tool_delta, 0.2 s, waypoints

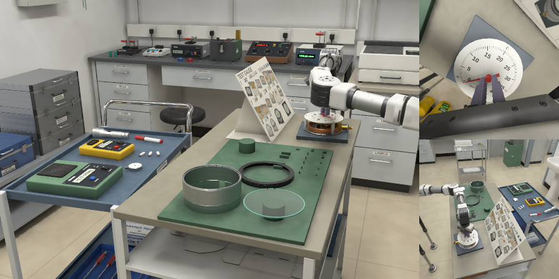R 457 537 1758, -1 100 0, -48 0 88, 12. Base. Camera 632, -1 35 94, 100 2 0

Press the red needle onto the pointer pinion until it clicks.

R500500509500499499488 B499500500
